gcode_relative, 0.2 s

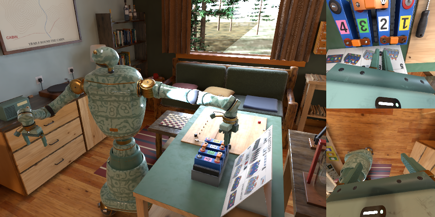R 376 -430 47, -9 -1 -100, 0 -100 1, 110. L 392 720 177, 0 0 -100, -84 54 0, 9. Base. Camera 1380 574 802, -90 -17 -41, -17 98 -2

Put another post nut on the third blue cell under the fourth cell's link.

T2 G91 G1 X22.9 Y-19.7 Z-2.9 A-0.3 B0.3 C9.7 S0.0
